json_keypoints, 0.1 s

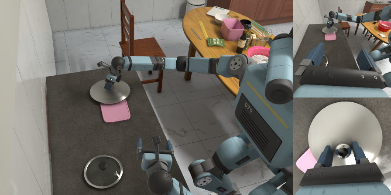R 649 -655 64, 30 -14 -94, -53 -85 -5, 56. L 612 44 342, -21 -95 -21, -96 25 -13, 94. Camera 842 612 1141, -24 -69 -68, -96 29 4
{"right": {"points": [612.4, -638.7, 177.1, 669.0, -622.8, 65.7, 628.6, -687.5, 62.2]}, "left": {"points": [637.9, 158.9, 367.5, 557.5, 58.4, 334.5, 667.0, 30.5, 349.7]}}

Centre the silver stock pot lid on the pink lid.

{"right": {"points": [612.3, -638.8, 177.3, 654.1, -646.6, 64.6, 643.2, -664.1, 63.7]}}
